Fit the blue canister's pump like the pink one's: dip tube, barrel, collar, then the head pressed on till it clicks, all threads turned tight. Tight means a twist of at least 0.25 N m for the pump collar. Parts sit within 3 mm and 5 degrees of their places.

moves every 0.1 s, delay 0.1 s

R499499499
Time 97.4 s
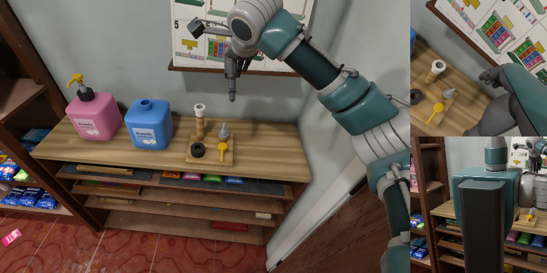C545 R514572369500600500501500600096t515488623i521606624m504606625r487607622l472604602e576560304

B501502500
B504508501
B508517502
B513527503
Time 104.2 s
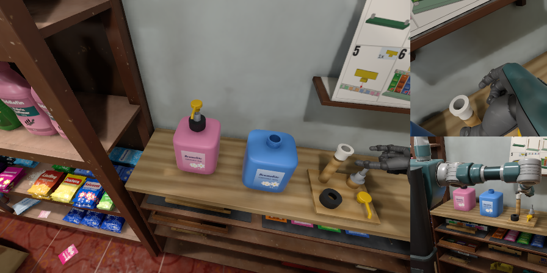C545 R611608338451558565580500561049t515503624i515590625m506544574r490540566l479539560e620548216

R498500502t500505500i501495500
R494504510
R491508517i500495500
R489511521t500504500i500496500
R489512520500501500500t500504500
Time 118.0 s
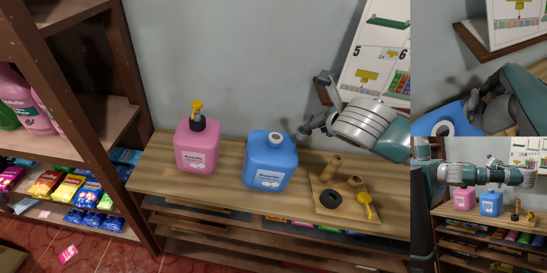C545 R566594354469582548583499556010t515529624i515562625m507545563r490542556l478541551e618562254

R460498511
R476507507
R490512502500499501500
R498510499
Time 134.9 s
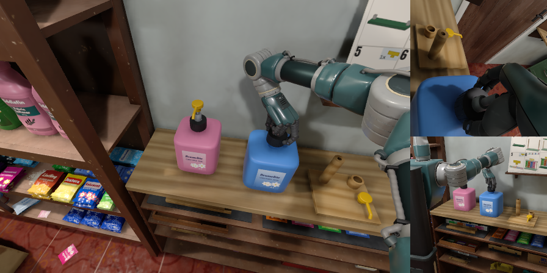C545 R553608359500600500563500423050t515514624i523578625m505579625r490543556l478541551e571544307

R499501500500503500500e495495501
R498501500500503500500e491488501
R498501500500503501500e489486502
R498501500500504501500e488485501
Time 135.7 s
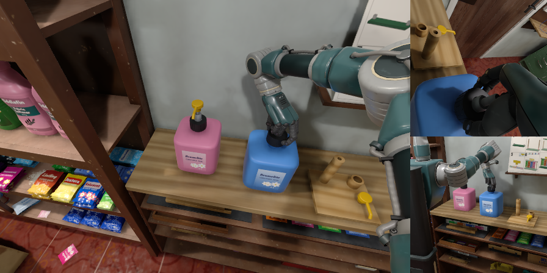C545 R553609358500600499556499417050t515514624i523579625m505579625r490543556l478541551e565535307

hold
hold
R499499500t502511499i500494499m500494499
R497498499t500501500i500499500m500499500
R496498499t500499500i500501500m500501500
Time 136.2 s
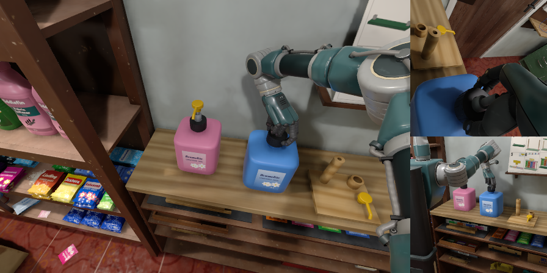C545 R553609358501600500556499417051t515513624i524579625m505580625r490543556l478541551e565534307

R495497498501496501500t500499500i500501500m500501500
R495498498500477500500t500498500i500502500m500502500e500489496
R497498498500455500500t500497500i499502500m500502500e504479492
R498499498500443499500t500493500i499507500m500508500r500499502l500499502e515482488
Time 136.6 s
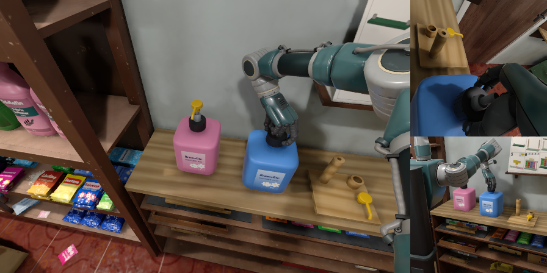C545 R552608358500600500571500430056t515512624i524582625m505582625r490543556l478541551e565532306

R500499498500441499500t500493500i500508500m501507500r500500504l500499503e531494485
R500501499500441499500t500495500r500499504l501497504e539502482
R501501500500441500500t500498500i501501500m501501500r500497504l501499505e544508479
R500500500500440499500r500497504e548514474
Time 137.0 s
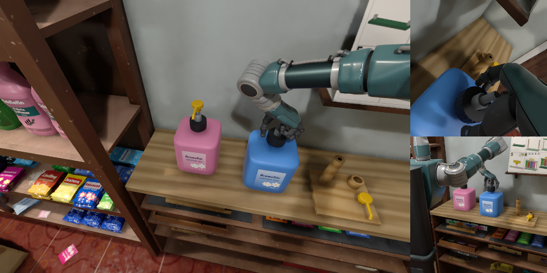C545 R552609358500600500600500506070t515505624i523590625m506589625r490542560l478539555e576528300

R499499500500440499500r500499505l500501503
R499500499500441499500i500499500l500500502
R499500499500441500500e545518462
R501501499501442500500
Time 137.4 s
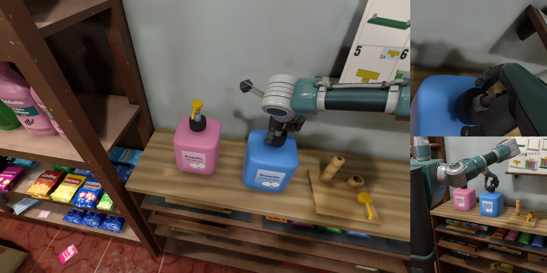C545 R552608358500600499562500578070t515504624i524589625m506589625r490540565l478539559e594532288

R502501500501444500500
R501501500501450500500
R500500501500457500500
R500500501500462500500e508504489
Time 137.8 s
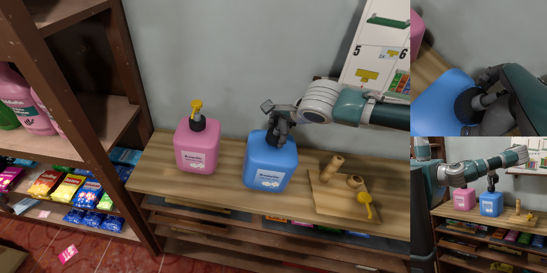C545 R552609359500600499485501599070t515504624i524589625m506589625r490540566l478539559e608539273

R501499501501474500500
hold
hold
R499500499500500500500
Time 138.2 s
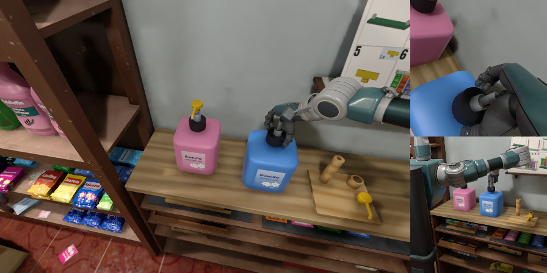C545 R552609359500600500463500593070t515504624i524589625m506589625r490540566l478539559e609540271

hold
hold
R498499498500501500500t500502500i500499500m500498500
R498499497500502500500t500505500i500495500m500495500
R498499497500503500500t500505500m500495500
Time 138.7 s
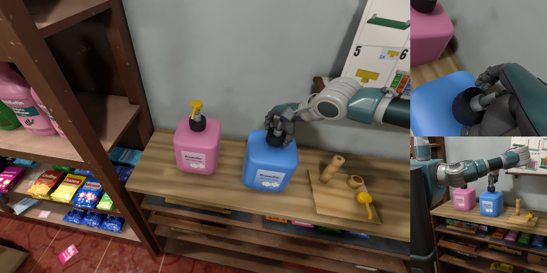C545 R552609359500600500464500593066t515506624i524587625m506587625r490540566l478539559e609540271

R499500498500503500500t500505500i500495500m500495500
R499500498500502500500t500504500i500495500m500495500
R499500498500502500500t500504500i500495500m500495500
R499499498500503500500t500504500i500495500m500495500
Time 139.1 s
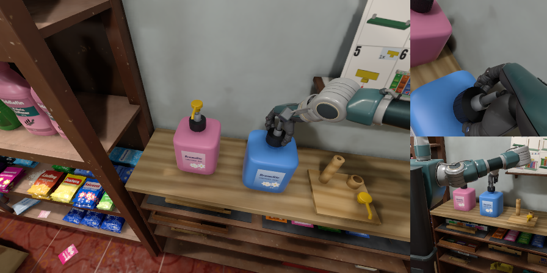C545 R552609358500600500467500594055t515511624i524581625m506581625r490540566l478539559e610540271

R498499499500505500500t500499500i500495500m500495500
R498500498499518500500t500502500i500499500m500499500e499507504
R498500498500533500500t501508499i499497499m500498499r500500499l501500499e498514508
R498500498500544500500t502515499i499495500m500495499r500500497l501500497e493517516
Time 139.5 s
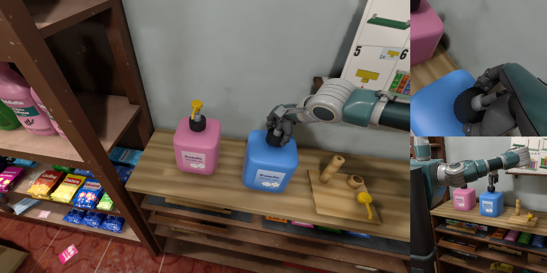C545 R552609358500600500491500600053t514512624i524580625m506580625r490540566l478539559e609542273

R498500498500551500500t502515498i499493499m500493498
R497500499500556500500t502515498i499491499m500491498r500500497
R497500499500558500500r500500497l501501498e466495540
R497500499500558500500l501501498
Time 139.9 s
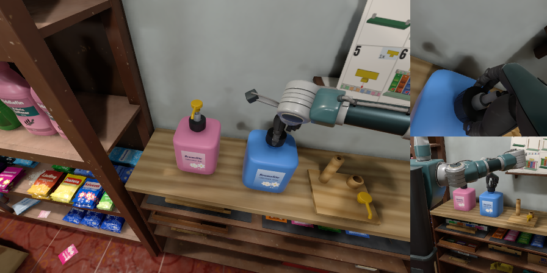C545 R552609358499600500561500579051t514513624i524579625m506579625r490540562l479540556e600544285

R497500498499558500500r500500497l500500498e459495538
R497500498499559500500l500500498
R497500498499559500500r500501497l500500498e458493530
R497500498499559500500e458488525
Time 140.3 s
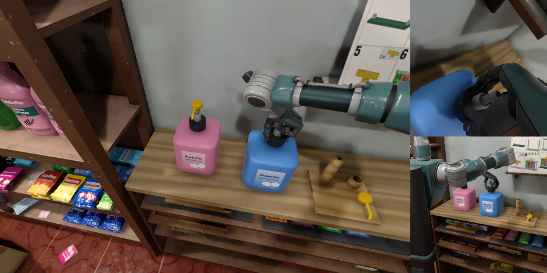C545 R552609358500600500600500510051t515514624i524579625m506579625r490540559l479540553e585543298

R497499498500559501500r500501498l500501498e459485521
R497499498500553501500e467493516
R497499498500538501500
R497499498500525501500i499491499r500501499l500501499e486501507
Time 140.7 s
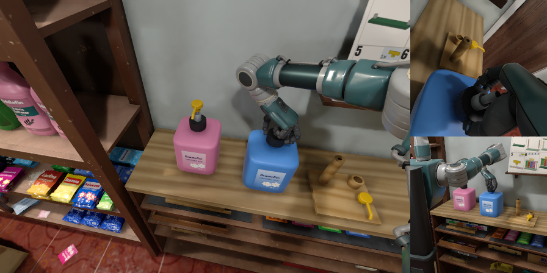C545 R552609357500600500585500447051t516513624i524579625m507579625r490541557l478541551e574539304

R497499498500519501500
R497498498500518500500e489499504
R497499498500518500500t499515498r499502499e486493504
R497499498501517501500e478480504
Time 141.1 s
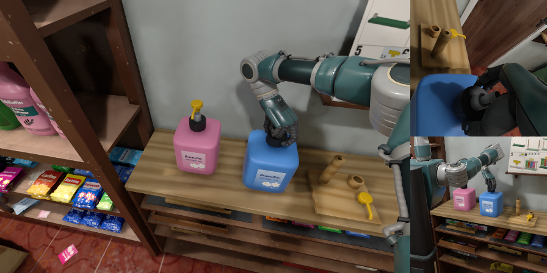C545 R552609357501600499564499423051t517513624i524579625m507578625r490542556l478542551e568537306

R497498499501511501500e481482502
hold
Rt497515498m499493499
hold
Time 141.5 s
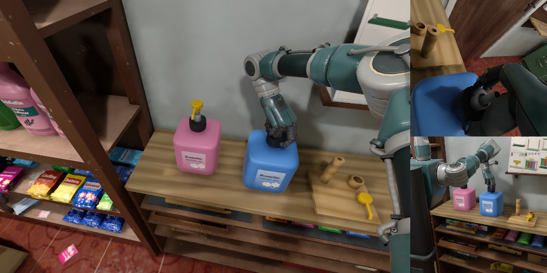C545 R552610357501600500556499417051t517513624i524579625m507578625r490543555l478542550e563533306

Rt498511499i499494499m500495499
R498498499t500504500i500498500m500498500
R498497499t501499500i500501500m501500500
R499497499t501499500i500501500m500501500
R499497500501496500500t500498500i500502500m500502500
R500498500500477500500t500498500i500502500m500502500
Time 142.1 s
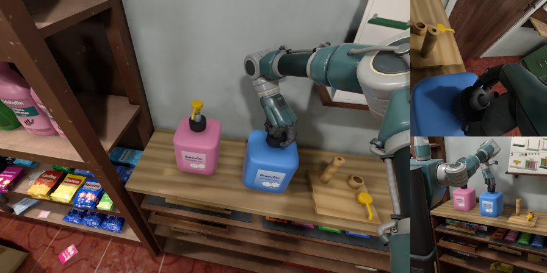C545 R552609357500600500556500417054t517511624i525581625m507580625r490543555l478542550e564532306

R500499500500456500500t500495500i500505500m500506500r500499501l500499501
R500499499500443500500t499494500i499508500m500509500r500499502l501497503e520487488
R500499499500440499500t498495500m500508499r500498506l500499504e531495485
R500500499500440499500i499503500m500504500r500499504l501498504e540504482
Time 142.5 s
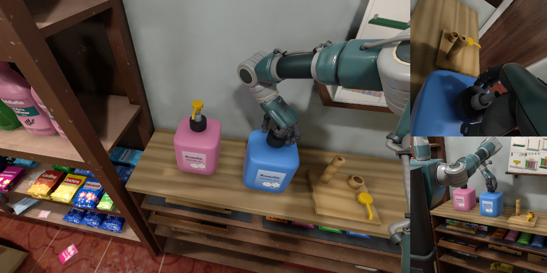C545 R552609358500600500594500465067t517506624i524588625m507588625r490542557l478540552e572527302

R500500499500441499500i500499500m499500500r500499507l501499505e545511479
R499500499500441499500i500499500m500499500
R499500499501441500500m500499500r500499504l500501503e548514469
R499499499501441500500r500500502l500500502
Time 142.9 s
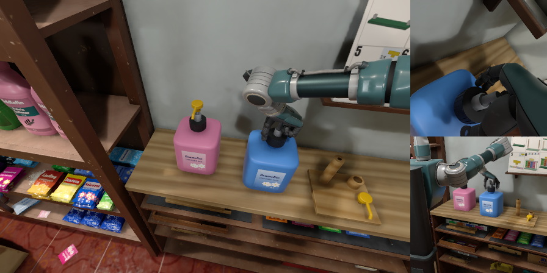C545 R552609358500600499589500546070t515504624i524589625m506589625r490541565l479539558e590531291

R500500499500441500500
R500500500500442499500
R500500500501444500500e531511465
R500500500501450500500
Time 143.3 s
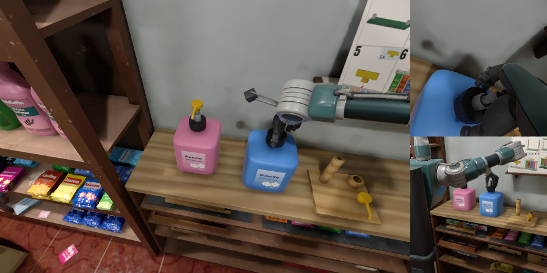C545 R552609358501600499526501596070t515504624i524589625m506589625r490541566l478539559e605536277

R501500500501457500500
R501501500500463500500
R501500500500474500500
R500499500501488500500
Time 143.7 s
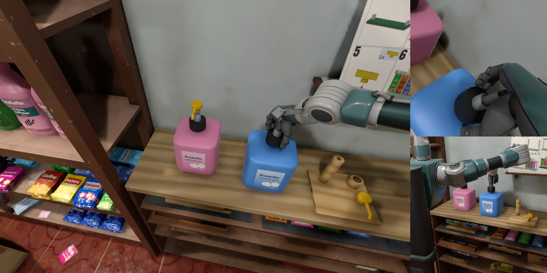C545 R552610358500600499473501596070t515504624i524589625m506589625r490541566l478539559e609539272

hold
hold
R499499499500500500500
hold
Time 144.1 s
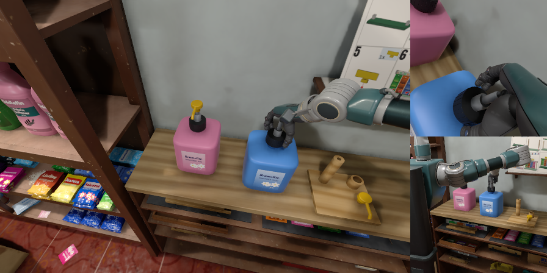C545 R552609358500600500463500593070t515504624i524589625m506589625r490541566l478539559e609539271

Rt500504500i500496500m500496500
R499500499500501500500t500505500i500495500m500495500
R499500498500502500500t500505500i500495500m500495500
R499500498500503500500t500505500i500495500m500495500e501505500
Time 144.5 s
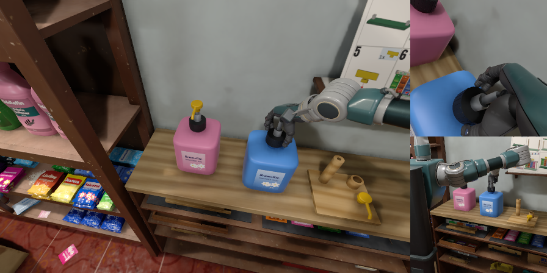C545 R552609359500600500463500593062t515508624i524585625m506585625r490541566l478539559e609539271

R499499499500503500500t500505500i500495500m500495500e501506500
Rt500504500i500495500m500495500
R499499499500502500500t500499500i500499500m500495500
R499499499500503500500t499500500m500499500
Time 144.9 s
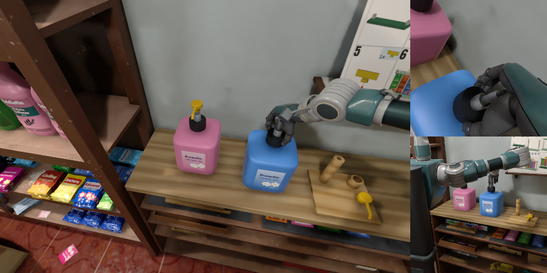C545 R553609359500600500466500594054t516512624i524581625m506580625r490541566l478539559e610541271

R498500498500507500500t500506500i500497500m500498500r500500499
R498500497499521500500t501513499i499494500m500496499r500500497l501501498e499510505
R498500498500535500500t501516498i499493499m500494498
R498500499500546500500t503513498i499492499m500493498r500500497l501501497
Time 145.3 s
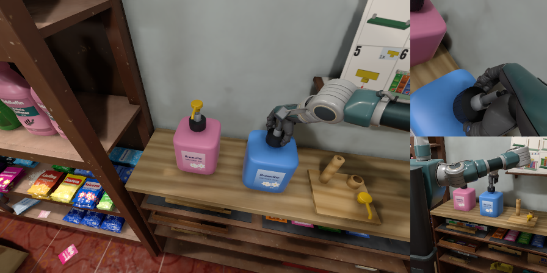C545 R553609358500600499486501599052t514514624i524580626m506580625r490541564l479539558e609543273

R497500499500552500500t503514498i499491499m500491498r500500497
R497500499500556500500l500500498e471494536
R497499499500558500500r500500497l500500498
R497499499499559500500t503515498m500493499l500500498e461495539
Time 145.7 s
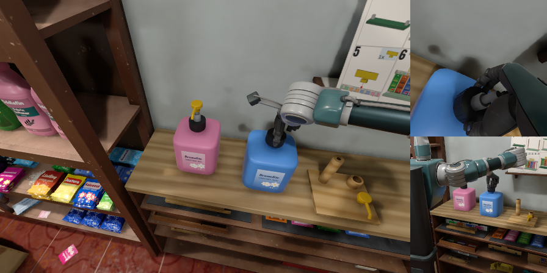C545 R552609358499600500556500583051t514513624i524579625m506578625r490541561l479540555e599541286

R497500499499559500500
R497499499499559500500r500501497l500501498
R497500499499559500500e461504529
R497500499499559500500e459493525
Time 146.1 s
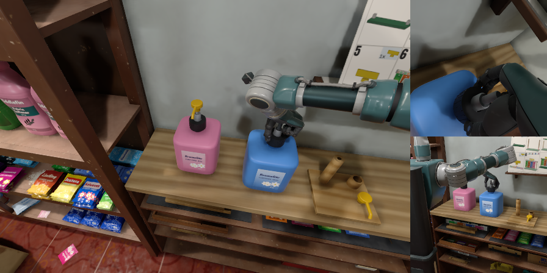C545 R553609358499600500599501516051t514513624i524579625m506579625r490541558l478541553e584542299

R497500499500558500500t505515498r500501498l500501498e461490520
R498499500500550500500e467492515
R498499500500535501500
R498499500500524501500e489503505
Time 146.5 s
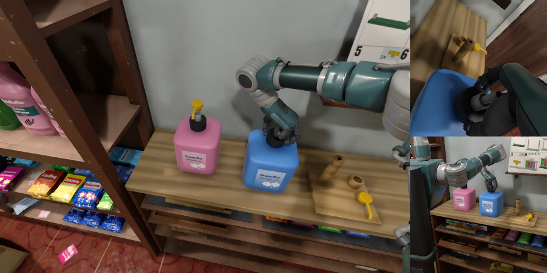C545 R553610358501600499584499445051t515514624i524580625m506579625r490542556l478542551e572539305

R499499500501519501500
R499499500501518501500
R498500499500518501500e489497504
R498499500500517501500e479482504
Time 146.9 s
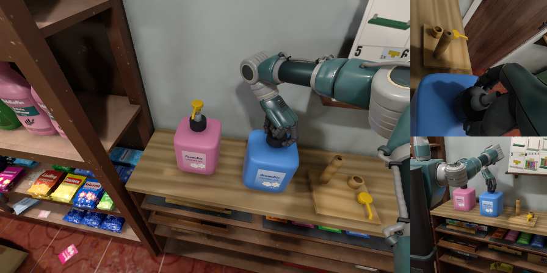C545 R552610358501600500569499427051t515514624i524580625m506579625r490542556l478542551e570540306

R499498500501511501500
Re492492501
R500499500
hold
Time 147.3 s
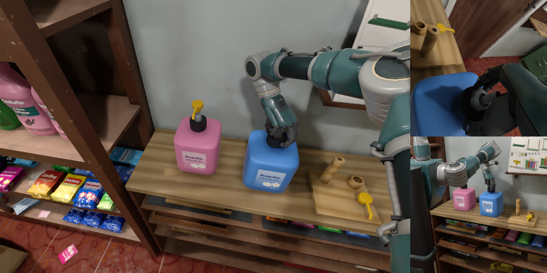C545 R552610357500600499556499417051t516514624i524580625m506579625r490542556l478542551e565534307

hold
Rt502511499i499494499m500495499r500501500
R500498500t501503500i500498500m500498500r500501500
R500497500t500499500i500501500m500501500r500499500
R500497501501496500500t500499500i500501500m500501500r500499500
R500497500501477500500t500498500i500502500m500502500
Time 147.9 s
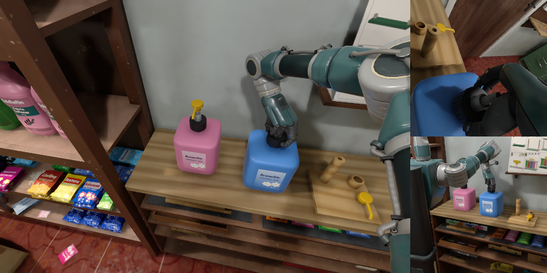C545 R553609358500600499556500417054t515512624i524581625m506580626r490542556l478542551e565534307

R499498500500455500500t500498500i500502500m500502500
R499499499500443500500t500494500i500506500m501506500r500500502l500499501
R498500498500440499500t500493500i500506500m500508500r500501504l500499504e527489485
R499500498500440499500t500495500m500506500r500499505l500499503e539502482
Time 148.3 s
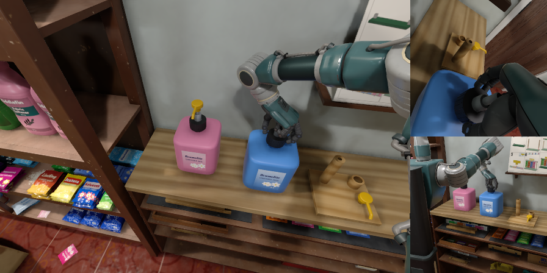C545 R553609358500600500597500475065t515507624i524587625m506587626r490542558l478541552e572528302

R499500499500441500500i500502500r500499503l501499505e545511479
R500501499500441500500r500497504e549517474
R499499499501441500500l500500503
R499499499501441499500r500499503l500500502
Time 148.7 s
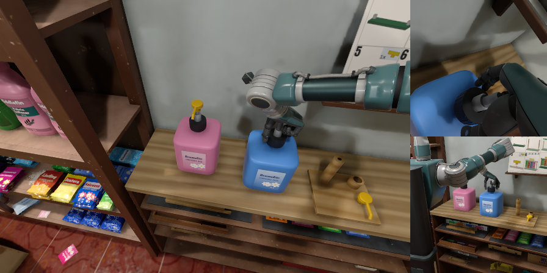C545 R553610358499600499589501546069t515505624i524589625m506589626r491540562l479540557e586531295

R499499499501441500500l500500502
R500501499500441500500r500501502l501499502e540519461
R501501500501443500500
R501500500501450500500
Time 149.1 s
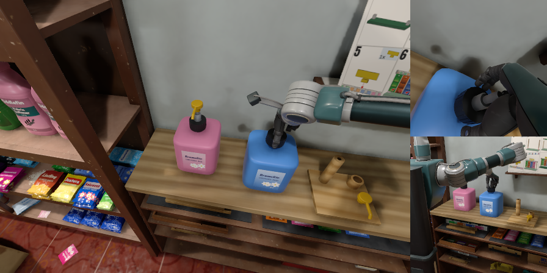C545 R552610358500600499516501599070t515505624i524589625m506589626r491540565l479539559e605538277

R500499500501457500500
R499500500500462500500
R500500500501474500500
hold
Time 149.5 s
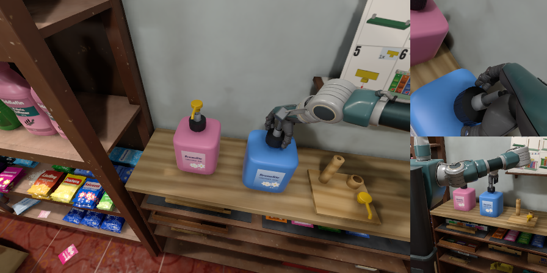C545 R552610358500600499467501594070t515505624i524589625m506589626r491540565l479539560e609541272

hold
hold
hold
hold
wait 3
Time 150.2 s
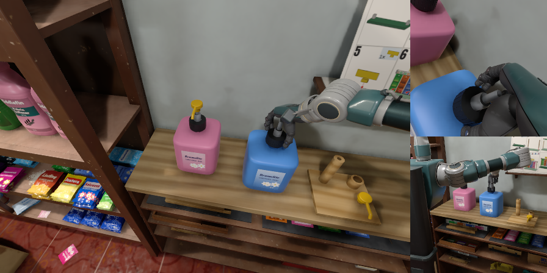C545 R553610358500600500463500593070t515505624i524589625m506589626r491540565l479539560e610541271

R499500499500501500500t500505500i500496500m500496500
Rt500506500m500495500e499497501
R498500498500502500500t500506500i500496500m500495500
R498499499500503500500t500505500i500495500m500495500
R498499499500503500500t500505500i500495500m500495500
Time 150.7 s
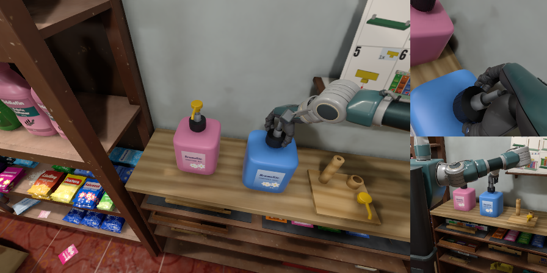C545 R552610358500600500465500594059t515510624i524584625m506584626r491540565l479539560e610541271

R499499499500502500500t500504500i500495500m500495500
R498499499500502500500t500499500i500495500m500495500
R498500499500505500500i500500499m500498500
R498500498499518500500t500506500i500498500m500498499e499508504
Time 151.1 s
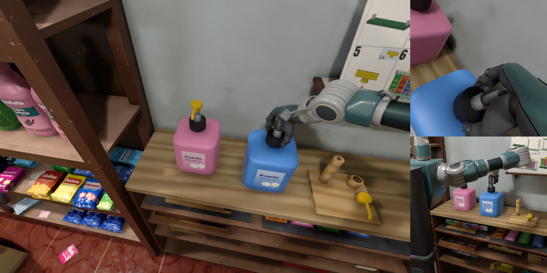C545 R552610359500600500470500595054t515510624i524580625m506579626r491540565l479539560e609540272

R499500497499533500500t501513499i499497500m500496499r500501498l500500498
R499500498500544500500t501516499i499493500m500492498r500500497
R498500499500551500500t501513499i499492499l501500497
R498500499500556500500t500513499i499490499m500490498r499500497
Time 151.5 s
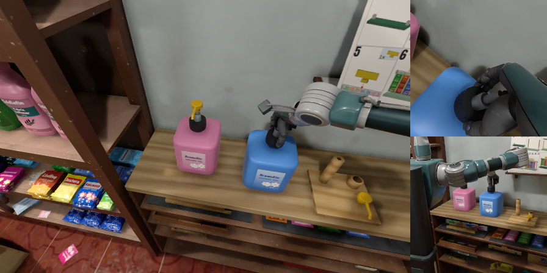C545 R552610358499600499525501597051t515514624i524580625m506580625r491540563l479539557e606542278

R498500499500558500500i499491499r499500497l501501497e467495538
R498499499500559500500t501514498r500500497
R498499498499559500500t502515498i499493499r500501497l500500498e460498537
R498500498499559500500r500501497l500500498
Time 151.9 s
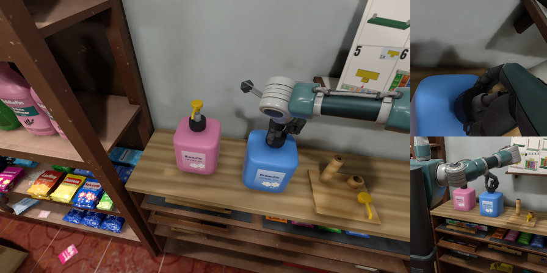C545 R553610358499600500587501549051t514513624i524579625m507579625r490540560l479540554e592540292

R498500498499558500500e462507530
R498500498499558500500r500501498l500501498e461501526
R498500498499559500500e461493521
R498499499500553500500e467494516
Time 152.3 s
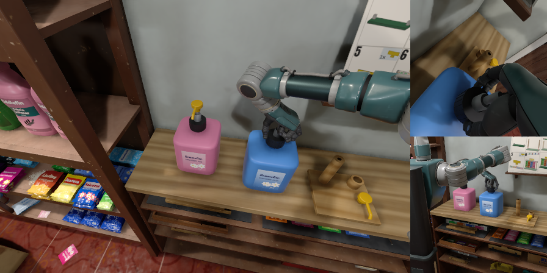C545 R553610358500600499595500470051t515513624i524579625m507579625r490541557l479541552e577540303

R498499499500537500500r499501499l500501499e477496510
R498499499500523500500
R498499499501517500500e491501504
R498499499501516500500
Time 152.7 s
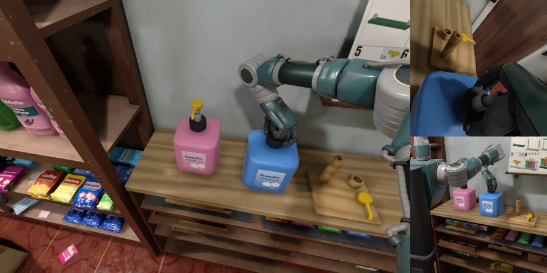C545 R552610358500600500575500434051t515513624i524579625m507579625r490542556l478542551e570539306

R498499499500516500500
R498499499499516501500e489499504
R498499499500514501500e482484503
R498498499501509500500
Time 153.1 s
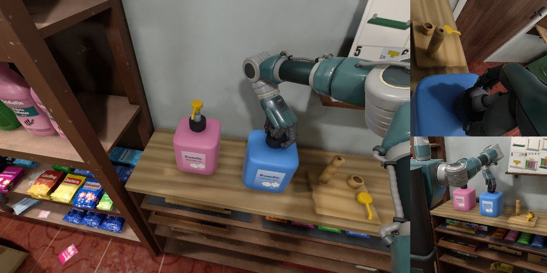C545 R552610358499600499560499420051t515513624i524579625m507579625r490542556l478542551e568540306

Re491493502
hold
R499498499
Rt500510499i500494500m500494499r500501500
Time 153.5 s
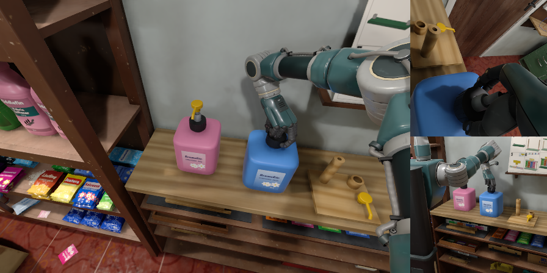C545 R552610358500600499556500417052t516513624i524580625m507579626r490543556l478542551e564535307

Rt500503500i500498500m500498500r500501500
R499497499t500499500i500501500m500501500r500499500
R499497499t500499500i500501500m500501500r500499500
R499497499500494500500t500498500i500502500m500502500
R499498499500474500500t500497500i500502500m500502500
R499499499500454500500t500494500i500506500m500506500r500500502l500499501
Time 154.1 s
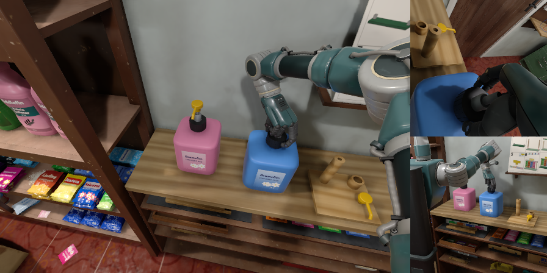C545 R552610358500600499558500419055t516512624i524582625m507582626r490542556l478542551e565534307

R499500498500443499500t500494500i499506500m500507500r500500504l500499503
R499500498500441499500m500505499r500499503e528490484
R499500498500440500500r500499506l501499506e539501481
R500500499500441500500t499499500i500501500e546509477
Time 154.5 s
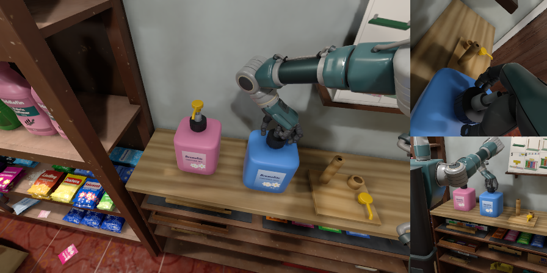C545 R553610358500600499597500477068t516506625i524588625m507588626r490541559l478540554e572528302

R500500499501441500500r500500504e549516473
R499500499501441500500r500500502l500500502
R499500499501441500500r500500502
R499499499501441499500
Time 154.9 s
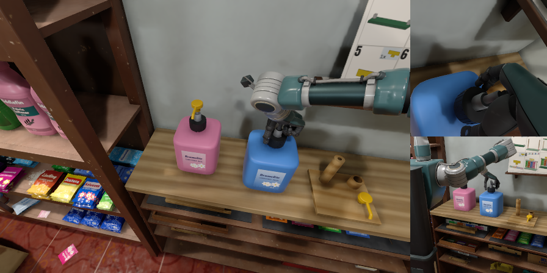C545 R553610358499600499582501557069t515504625i523589625m507589625r490541564l478540559e591532291

R500500499501442499500e539519462
R500500500501444500500
R501501500500450500500
R501500500500457500500
